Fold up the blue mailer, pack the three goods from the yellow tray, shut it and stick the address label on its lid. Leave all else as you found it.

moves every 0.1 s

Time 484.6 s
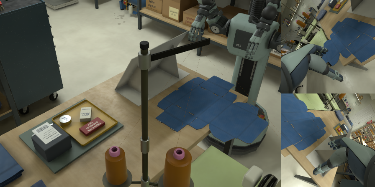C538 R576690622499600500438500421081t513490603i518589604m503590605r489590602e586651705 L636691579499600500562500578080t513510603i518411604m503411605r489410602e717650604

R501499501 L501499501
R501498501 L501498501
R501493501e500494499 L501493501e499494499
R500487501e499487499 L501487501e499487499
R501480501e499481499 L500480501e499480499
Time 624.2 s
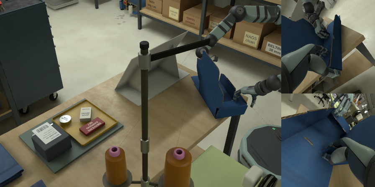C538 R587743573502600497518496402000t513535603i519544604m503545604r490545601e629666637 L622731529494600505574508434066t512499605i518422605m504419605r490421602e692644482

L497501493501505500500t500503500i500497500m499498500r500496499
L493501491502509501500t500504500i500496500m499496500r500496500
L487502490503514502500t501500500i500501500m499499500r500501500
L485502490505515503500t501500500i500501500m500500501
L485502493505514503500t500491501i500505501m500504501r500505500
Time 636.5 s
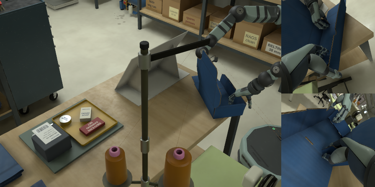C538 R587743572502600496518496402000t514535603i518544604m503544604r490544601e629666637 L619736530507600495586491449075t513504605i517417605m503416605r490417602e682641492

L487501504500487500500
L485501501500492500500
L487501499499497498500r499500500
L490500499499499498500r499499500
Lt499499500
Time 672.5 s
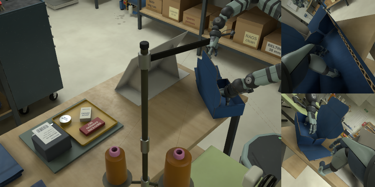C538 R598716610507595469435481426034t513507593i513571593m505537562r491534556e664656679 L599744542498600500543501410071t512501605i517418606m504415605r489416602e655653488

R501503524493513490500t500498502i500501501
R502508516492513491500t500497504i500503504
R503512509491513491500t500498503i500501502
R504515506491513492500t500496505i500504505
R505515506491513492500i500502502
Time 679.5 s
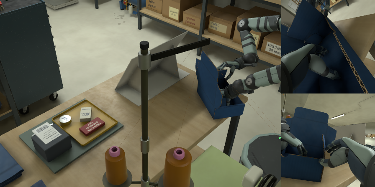C538 R607726577450553432420441513031t513517604i517562605m503562605r490558602e654698667 L599744542498600501544502410077t511506604i517417605m503413604r489416602e655654487

hold
Lt502494502i501502501
Rm500501500 Lt502495502i501501501m501501502
Lt502495501m501500501
hold
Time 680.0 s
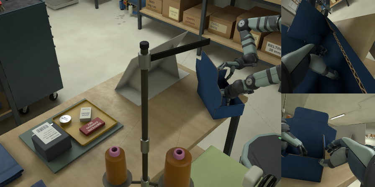C538 R607726577450553432421441512034t513516605i518563605m503562605r490557602e654698667 L599744542497600502544503410079t510507604i517417605m503413604r489416602e655654487

Rt499500500i500499500 Lt502491501i500504500m500502501
Lt503487502i500506501m500504501
Ri500499500 Lt503488502
Lt503490502i500505501m500503502
R497500497500498500500t500499500 Lt503492502i500504501m500502502
R491499495501491498500t500495500i500504500m500505500r500506501 Lt502493502i500503501
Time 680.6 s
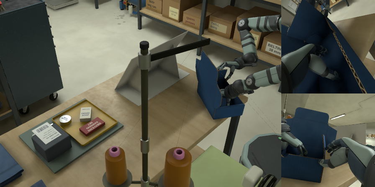C538 R606726577451553430420441511036t513515605i517563605m503563605r490558602e654697667 L599744542497600502543503410079t510507604i517416605m503413604r489416602e655654487

R486499493502485497500t500499500i501501500m500501500r500505500 Lt502494502
R486500492503484495500t500498500i501504500m500504500r500509499 Lt503493502
R488501491505487495500i501503500 Lt503488502i500506501m500503501
R491501490509488496500t499501500i501507500m500506500r500508500 L505521495t503485502i501507501m501504501
R493502489513489497500t499504500i501506500m500504500 L505522495t503483502i501508501m501505501
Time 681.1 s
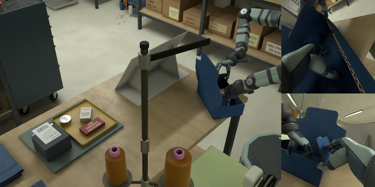C538 R603726574473563427416447485054t514503604i517570605m503569605r490569602e654683672 L599744542497600501544503410079t509507604i517417605m503413604r489416602e655654487

R495503489516491497500t498503500i501509500m500506500r500506500
R496503488518492498500t498505500m500504500 Lt503485502
R497504489520494498500t498502501i500508500m500506500r500506500 Lt503486502i500507501m501504501
R497504489520495498500t498503501i500503500r500503500e488478487 Lt503488502i500506501
R498505489521496498500t498500501i500502500m501507501r500505500e486479483 Lt503489502i500505501m500503502
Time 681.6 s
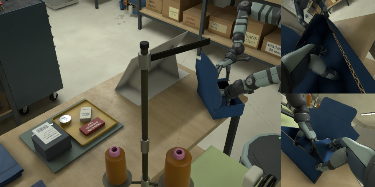C538 R603727571483584449417460461066t512500604i518580605m503576605r489576602e650671669 L599745542497600501544502410079t510507604i517416605m503413604r489416602e655654487

R498505490521496498500m501506501e484476478 Lt503491502i500504501
R498506491521496497500t499499500i500502500m501508500r500505500 Lt503492502m500502502
R498507493521496496500m500506500 Lt503493502i501503501
R498507495519496497500t500499500i500502500r500503500
R499506496517495497500t500498500i500502500m500504500r500503500 Lt503491502i500504501
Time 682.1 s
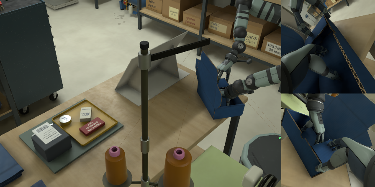C538 R603729569489597477419478446074t512497605i518582605m503586605r489582602e642658656 L599744542497600502543503410079t510507604i517417605m503413604r489416602e655654487

R499505500512494499500t500496500i500503500m500504500r500504500 Lt503489502i500505501m500503501
R500504502508492500500t501497500m500502500 Lt502487502i500506501m500504501
R501505504506491500500t501496499i499504499m500504500r500505500 Lt502486502i500507501
R500505504505490500500m500502500 Lm500504502
R497506504503487499500i500502500m500500501r500503500 Lt503487502i500506501
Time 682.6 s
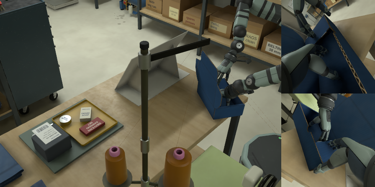C538 R603731571491599491429487431081t512492604i517587605m503592605r489590602e641655652 L599744542497600501543502410079t510507604i517417605m503413604r489416602e655654487

R494506503502483499500t500501501i500499501m500496501r500499500 Lt503488502
R491506503501482500500m500494501
R491506502500483500500t500503501i500496501m500496500 Lt502489502i500505501
R492506500500486499500t500501500i500496500m500495500r500496500 Lm500503501
R493505499501489499500t500499500i500498500m500495500r500495500 Lt502490502
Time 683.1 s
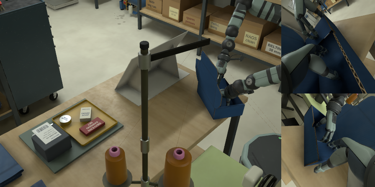C538 R600733572494599489451488413077t512494604i517580607m503586605r490586602e642657654 L599744542497600502543503410079t510507604i517417605m503413604r489416602e655654487

R493505499501490499500i500501499m500495500r500495500
R494505499501489499500i500501498m500495500r500495500 Li500504501
R494506499501489499500i500498498m500494500r500494500
R493506499502489499500i500507498m500494500r500494500e496505494 Lt503491502
R493507499501488499500m500494500r500494500e495506492
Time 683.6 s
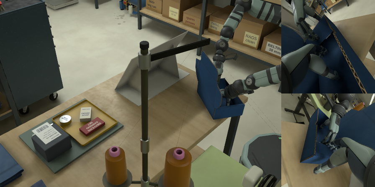C538 R597734571497599490469489405077t512492604i517583605m503579605r490579602e640658652 L599744542497600502543503410079t510507604i517417605m503413604r489416602e655654487

R493507498501487499500t500507502i500497500m500499501r500498501e494505489 Lt502490502
R493508498501486500500t500510502i500490501m500500501r500498501 Li500505501
R493508497501484500500 Lt502489502
R492508498500484500500m500499500r499499500
R492509498500484500500t500502500m500498500
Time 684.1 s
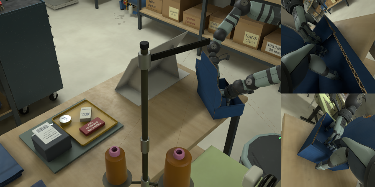C538 R594737570499599489496489401063t513502606i517576606m504578605r490577602e637660645 L599744542498600502543502410079t510507604i517417605m503413604r489416602e655654487

R493509498502485500500i500499500r500499500
R494510497503488500500r500499500
R496511497506493500500t500501500i500498500r500499500
R498511499508497500500m500499500r500499500
R499507500r500499500 L506521495
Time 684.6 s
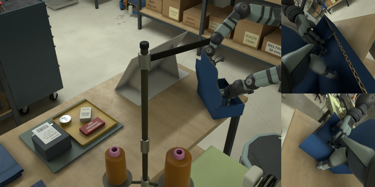C538 R592741570500600496511496401061t513503606i517575606m504577605r490576602e634661636 L599744542498600502543502410079t510507604i517417605m503413604r489416602e655654487

R498504501t500501500i500498500m500498500r500499500
R498502502501500500500t500502500i500497500
Rt500503500i500497500m500498500r500498500
R499501501t500504500i500496500m500497500
R499501502t500505500i500495500
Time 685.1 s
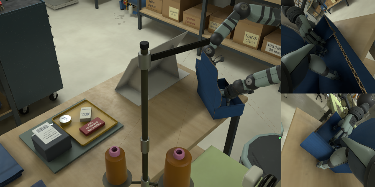C538 R592742570500600498512498401055t513507606i518574606m504576605r490575602e634661635 L599744542498600501543502410079t510506604i517417605m503413604r489416602e655654487

R498500503498500500500t500506500i500494500m500496500r500498500
R498499503495500500500t500506500i500493500m500496500r500498500
R498500504492500499500t500504499m500496499r500498500
R499500504490500498500t500497499i500498499m500498499
R498500505488500498500t500497499i500497500m500497500
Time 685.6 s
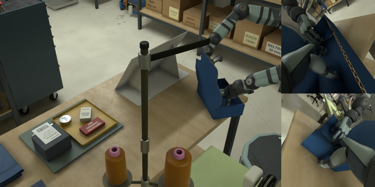C538 R592741572502599487512487402047t513511605i518571605m504572605r490573602e634663639 L599744542498600501543502410079t510506604i517417605m503413604r489416602e655654487

R498500504487501499500t500501499i500493499m500493500r500499500
R499501504484501498500
R499502503483500498500t500504499i500493499r500499500
R498502503489500498500t500506499i500492499m500494499r500499500
Rt500507499i500492499m500493499r500498500
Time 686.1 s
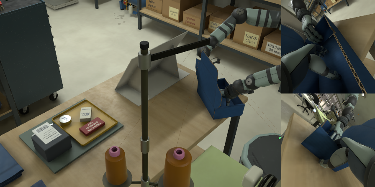C538 R592741573504594465511465407036t513517604i518564605m504566605r490572602e636673647 L599744542498600501543502410079t510506604i517417605m503413604r489416602e655654487

Rt500507499i500492499m500493499
Rt501508499i499491499m500493499r500498500
R499500500t501508499i499491499m500494499r500498500
Rt501508498i500491499m500493499r500498500
Rt500509498i500491498m500493499r500498500
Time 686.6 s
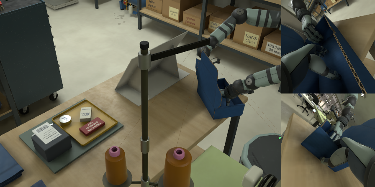C538 R592741572504593465511464407023t513523603i518558605m504560605r490569602e636673647 L599744542498600501543502410079t510506604i517417605m503413604r489416602e655654487

R500500499505500501500t501511497i500490498m500493499r500498500
R500500497513500502500r500498500
R501500495518501502500t500505499i500496499m500497499r500499500
R501501495520501502500t500501500i500501500m500501500r500501500
R501502496517500502500t500501500
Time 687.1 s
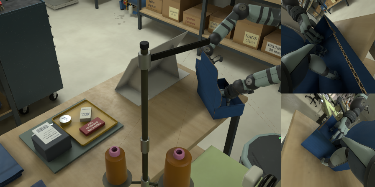C538 R592741572501599489511489401024t512522604i518558605m503560605r490567602e635664641 L599744542498600501543502410079t510506604i517417605m503413604r489416602e655654487

R500503496513500501500i500500501m500499500r500501500
R500502498508500501500i500499500m500499500r500499500
Rt501499500i499500500m500499500r500499500
R499501501t502512497i500494498m500497499r500496500
Rt503523493i500487497m500493498r500493500
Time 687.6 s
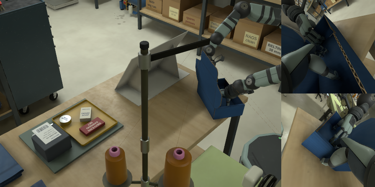C538 R592741572499600498511498401025t512522604i517558605m503560605r490566602e634660636 L599744542498600501543502410079t510506604i517417605m503413604r489416602e655654487

R499502502t504533485i500480493m500489496r500491500
Rt504533484i499480493m500488496r500490500
R499501501498500499500t505533484i498479492m501487496r500492499
R499500502496500499500e501509510
R499500501493500499500t505531484i500482493m500490497r500495498e502511514
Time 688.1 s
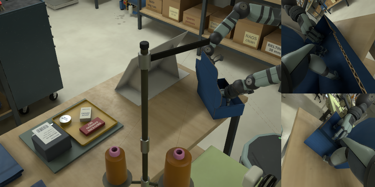C538 R592742574500600495510495401004t512533601i516549603m504551603r490554601e634661638 L599744542498600501543502410079t510507604i517417605m503413604r489416602e655654487

R499498499490500499500t504528485i501485494m500493498r500496499
R499497499488500499500i500485494m500493498
R499497500488500499500t504527485i498484493m500492497
R499498500486500498500t504528485i498483493m500491497r500496499
R499498500483500498500i500482492m500490496
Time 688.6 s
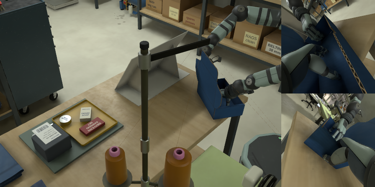C538 R592742574503596474510473404004t511534602i516549604m503551604r489553602e636668646 L599744542498600501543502410079t510507604i517417605m503413604r489416602e656654487

R498498500486500499500
hold
Rt505530483i497485493m501493496
hold
R499499500496500500500
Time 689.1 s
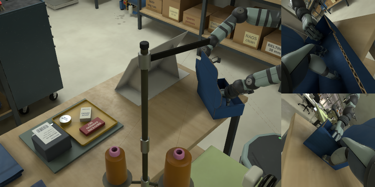C538 R592741574503595468510467406004t511532603i514548603m504549604r489552601e637672648 L599744542498600501543502410079t510506604i517416605m503413604r489416602e655654487

hold
hold
R498502500
R498504500
R498507500
R498510500
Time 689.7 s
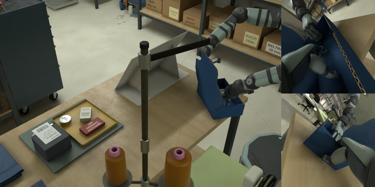C538 R592742574503594467511467406004t511531603i514548603m504549604r489552601e637672648 L599744542497600501544502410079t510506604i517416605m503412604r489416602e655654487

R498513500
R498515500
R498518500 L505522496t503489502i501506501m501504502
R498520501
R499520501 Lt504488502
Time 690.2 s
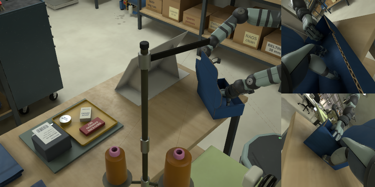C538 R592742574502594467511467406004t511531602i514548603m504549604r489552601e637673647 L600744542497600501544502410079t509506604i517417605m502412604r489416602e655654487

hold
L504523496
hold
L504523496499501496500
R499520500t505525488i503488495m500495498r501498500
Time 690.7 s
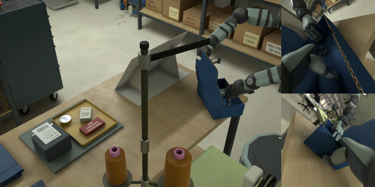C538 R592742574501594467511467406004t511531602i515548603m504549604r489552601e637673647 L600744542497600501544502410078t509506604i517417605m502412604r489416602e655654487

R499522500t504520492i503491497m500497499
R499522500t503517494i501493498m500498499r500499500
Rt502515495i499494498
R500523501t502513496i500495499m500499500 Lt503490502
Rt502513496i500496499r500499500
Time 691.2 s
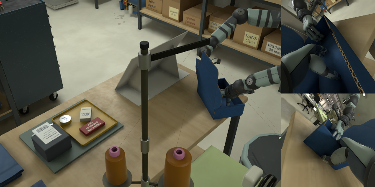C538 R592742574501594466511466407007t512530603i518548604m504549604r490553601e637674647 L600744542497600501543502410078t509506604i517417605m502412604r489416602e655654487

R500523501t502512496
Rm500500499
Rt502512496i500496499r500499500
Rt502511497
hold
Ri500497499
Rt502510497r500499500
R501515502t501505499i500499500
